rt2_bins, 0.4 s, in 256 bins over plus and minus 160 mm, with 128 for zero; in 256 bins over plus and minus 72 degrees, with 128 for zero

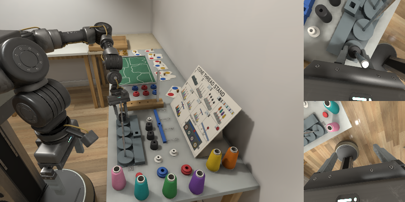R 475 -279 267, 0 0 -100, 0 -100 0, 110. L 505 186 56, 19 -38 -91, -89 -46 1, 38. Base. Camera 694 -550 675, -3 82 -57, 100 4 1

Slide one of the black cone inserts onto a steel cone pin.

0 128 128 128 128 128 128 0 128 128 120 128 128 128 255 128 128 128
